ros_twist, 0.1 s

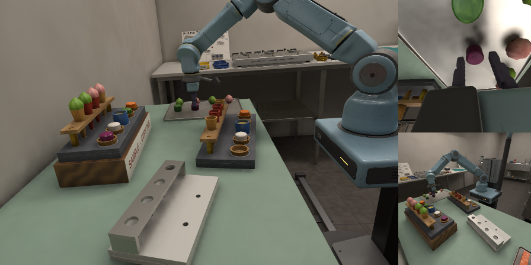R 608 -227 896, 0 1 -100, 0 -100 -1, 41. Base. Camera 529 814 1186, 6 -93 -37, -100 -4 -8

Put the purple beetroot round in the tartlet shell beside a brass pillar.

twist: {linear: {x: 0.007, y: -0.011, z: -0.021}, angular: {x: 0.00, y: 0.00, z: 0.00}}
gripper: {position: 0.041}
cmd_vel: {linear: {x: 0.000, y: 0.000}, angular: {z: 0.00}}
